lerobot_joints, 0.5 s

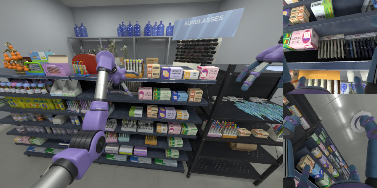R joints 1 131 71 -98 130 29, 432 -662 1404, 0 0 -100, 0 100 0, 195, tips 0 -110 179, 109 0 179, 0 109 179, -109 0 179. L joints 71 -18 68 45 -121 -15, 824 4 1314, 59 -31 -74, -14 87 -48, 195, tips 0 129 166, 128 0 167, 0 -129 166, -129 0 166. Camera 111 -15 1562, 89 -15 -43, -16 -99 0
{"right_j1.pos": 1.1, "right_j2.pos": 130.6, "right_j3.pos": 71.2, "right_j4.pos": -97.9, "right_j5.pos": 129.6, "right_j6.pos": 28.7, "right_grip.pos": 100, "right_thumb_x.pos": 0.0, "right_thumb_y.pos": -109.6, "right_thumb_z.pos": 178.9, "right_index_x.pos": 109.4, "right_index_y.pos": 0.0, "right_index_z.pos": 179.0, "right_middle_x.pos": 0.0, "right_middle_y.pos": 109.4, "right_middle_z.pos": 179.0, "right_ring_x.pos": -109.4, "right_ring_y.pos": 0.0, "right_ring_z.pos": 179.0, "left_j1.pos": 71.0, "left_j2.pos": -17.9, "left_j3.pos": 67.6, "left_j4.pos": 44.7, "left_j5.pos": -121.5, "left_j6.pos": -14.6, "left_grip.pos": 100, "left_thumb_x.pos": 0.0, "left_thumb_y.pos": 128.5, "left_thumb_z.pos": 165.8, "left_index_x.pos": 128.1, "left_index_y.pos": 0.0, "left_index_z.pos": 166.6, "left_middle_x.pos": 0.2, "left_middle_y.pos": -129.0, "left_middle_z.pos": 166.4, "left_ring_x.pos": -128.7, "left_ring_y.pos": 0.2, "left_ring_z.pos": 166.3}

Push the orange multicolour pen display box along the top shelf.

{"right_j1.pos": 1.0, "right_j2.pos": 130.7, "right_j3.pos": 71.1, "right_j4.pos": -97.9, "right_j5.pos": 129.6, "right_j6.pos": 28.7, "right_grip.pos": 100, "right_thumb_x.pos": 0.0, "right_thumb_y.pos": -109.6, "right_thumb_z.pos": 178.9, "right_index_x.pos": 109.4, "right_index_y.pos": 0.0, "right_index_z.pos": 179.0, "right_middle_x.pos": 0.0, "right_middle_y.pos": 109.4, "right_middle_z.pos": 179.0, "right_ring_x.pos": -109.3, "right_ring_y.pos": 0.0, "right_ring_z.pos": 179.0, "left_j1.pos": 71.7, "left_j2.pos": -14.6, "left_j3.pos": 65.0, "left_j4.pos": 43.8, "left_j5.pos": -117.9, "left_j6.pos": -16.1, "left_grip.pos": 100, "left_thumb_x.pos": 0.0, "left_thumb_y.pos": 128.3, "left_thumb_z.pos": 165.7, "left_index_x.pos": 128.4, "left_index_y.pos": 0.0, "left_index_z.pos": 166.4, "left_middle_x.pos": 0.3, "left_middle_y.pos": -128.7, "left_middle_z.pos": 166.6, "left_ring_x.pos": -129.4, "left_ring_y.pos": -0.2, "left_ring_z.pos": 166.0}
